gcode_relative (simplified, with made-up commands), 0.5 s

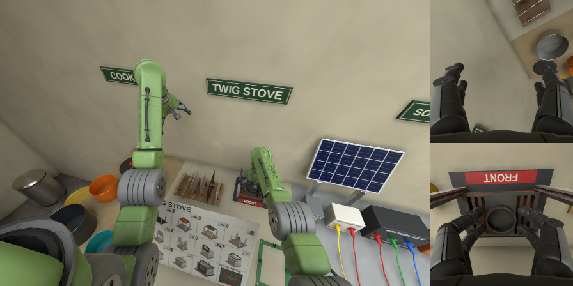R 619 -103 46, 0 0 -100, 7 100 0, 57, tips 19 -36 146, 18 36 146, -18 37 146, -18 -37 146. L 640 296 429, 45 8 -89, -71 64 -30, 126, tips 18 74 147, 18 -74 147, -18 -74 147, -18 74 147. Base. Camera 117 16 809, 73 13 -67, 18 -98 0

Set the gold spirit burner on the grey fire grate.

T1 G91 G1 X-0.3 Y-0.5 Z90.4 A0.0 B0.0 C0.0 S66.3
T1 M100 (thumb) 0.0 -3.4 0.0
T1 M100 (index) 0.0 3.3 0.0
T1 M100 (middle) 0.0 1.8 0.0
T1 M100 (ring) 0.0 -1.8 0.0
T2 G91 G1 X-0.3 Y0.0 Z0.2
